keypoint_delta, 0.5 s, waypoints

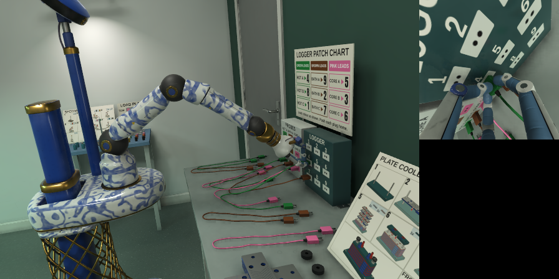R 329 423 1116, 74 66 13, -64 75 -13, 9, tips 0 -1 140, 17 7 146, -17 7 146. Base. Camera 547, -3 26 97, 99 10 0

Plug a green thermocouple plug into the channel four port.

R503501500497504499502497500t500499499i500501500m500500500 B501500500
